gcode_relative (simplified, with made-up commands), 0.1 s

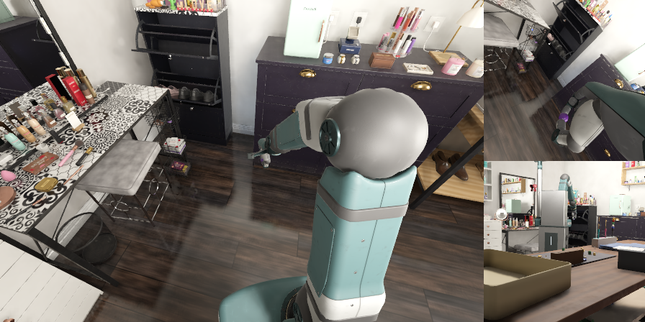R 562 2 953, 0 0 -100, 100 -3 0, 5, tips 18 30 107, 19 56 108, 7 44 67. Base. Head -8 47. Camera 19 162 1547, 68 -10 -73, -14 -99 0

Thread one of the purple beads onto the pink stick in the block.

G91 G1 X-0.5 Y0.1 Z10.9 A0.0 B0.0 C0.0 S2.6
